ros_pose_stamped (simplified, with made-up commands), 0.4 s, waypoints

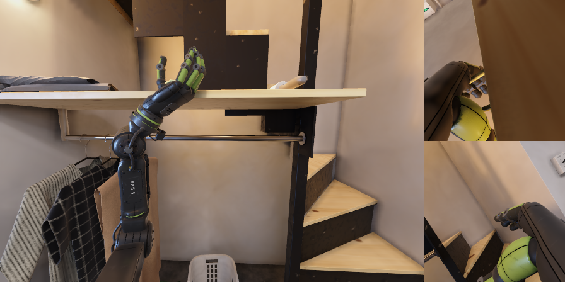R 415 -213 1394, 50 86 -8, 80 -43 42, 96, tips 15 -12 123, 21 106 124, 4 106 125, -13 107 122, -28 104 102. L 275 391 1612, 14 11 98, -62 79 0, 66, tips 15 -7 124, 21 -87 125, 4 -88 125, -12 -88 122, -28 -90 109. Camera 83 69 1467, 67 73 -12, 74 -67 0
right_pose: {position: {x: 0.4151, y: -0.2132, z: 1.3939}, orientation: {x: -0.542, y: -0.496, z: -0.647, w: 0.203}}
right_gripper: {position: 0.0960}
right_thumb: {thumb_x: 0.0149, thumb_y: -0.0120, thumb_z: 0.1231}
right_index: {index_x: 0.0211, index_y: 0.1056, index_z: 0.1242}
right_middle: {middle_x: 0.0039, middle_y: 0.1063, middle_z: 0.1253}
right_ring: {ring_x: -0.0126, ring_y: 0.1067, ring_z: 0.1216}
right_little: {little_x: -0.0281, little_y: 0.1043, little_z: 0.1022}
left_pose: {position: {x: 0.2750, y: 0.3912, z: 1.6121}, orientation: {x: -0.028, y: 0.084, z: 0.325, w: 0.942}}
left_gripper: {position: 0.0656}
left_thumb: {thumb_x: 0.0145, thumb_y: -0.0069, thumb_z: 0.1240}
left_index: {index_x: 0.0211, index_y: -0.0874, index_z: 0.1252}
left_middle: {middle_x: 0.0041, middle_y: -0.0877, middle_z: 0.1254}
left_ring: {ring_x: -0.0125, ring_y: -0.0882, ring_z: 0.1216}
left_little: {little_x: -0.0276, little_y: -0.0900, little_z: 0.1089}

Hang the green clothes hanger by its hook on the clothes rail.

left_gripper: {position: 0.0243}
left_thumb: {thumb_x: 0.0175, thumb_y: -0.0289, thumb_z: 0.1250}
left_index: {index_x: 0.0228, index_y: -0.0655, index_z: 0.1242}
left_middle: {middle_x: 0.0040, middle_y: -0.0672, middle_z: 0.1225}
left_ring: {ring_x: -0.0139, ring_y: -0.0668, ring_z: 0.1196}
left_little: {little_x: -0.0308, little_y: -0.0722, little_z: 0.1124}
